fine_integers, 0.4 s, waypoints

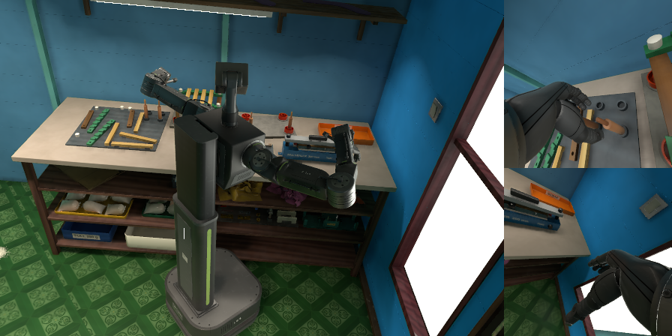R 451 -300 276, 0 0 -100, 100 0 0, 81, tips 13 -10 103, 18 89 104, 3 90 105, -11 90 102, -24 88 86. L 156 824 161, 0 0 -100, -1 -100 0, 47, tips 13 -10 105, 18 -69 105, 3 -69 105, -11 -69 102, -23 -71 92. Base. Camera -743 -1029 1184, 54 60 -59, 78 -62 8
45084,-30013,27583,-22225,-22194,35,8060,1254,-1036,10329,1775,8899,10427,331,8962,10528,-1054,8990,10218,-2367,8784,8576,15644,82444,16122,-31373,81,-75,4664,1278,-970,10482,1754,-6881,10521,350,-6906,10541,-1079,-6917,10244,-2312,-7136,9175,0,0,0

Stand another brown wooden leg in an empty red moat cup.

45094,-30025,27575,-22228,-22196,19,8060,1252,-1034,10329,1776,8898,10428,330,8961,10529,-1056,8989,10218,-2367,8783,8577,15835,82397,10802,-31452,218,13,3348,1286,-1668,10487,1751,-6050,10524,352,-6073,10545,-1078,-5986,10249,-2311,-6263,9179,-18,19,1
